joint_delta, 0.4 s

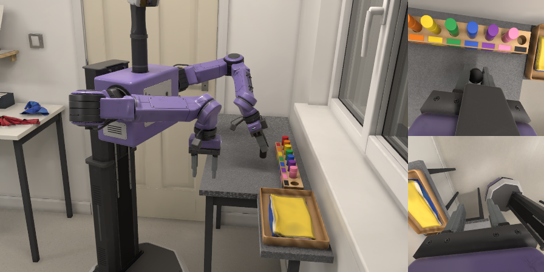R joints 125 60 60 117 -44 -100 -27, 445 -239 973, 0 0 -100, -94 -33 0, 50. L joints 110 54 63 122 42 86 -117, 506 210 909, 42 12 -90, 27 -96 -1, 29. Torso joints 715. Base. Camera 909 -1235 1515, -40 85 -36, 90 43 2

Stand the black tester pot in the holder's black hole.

R500500500500501500500500 L435302556277572435437496 B500500500
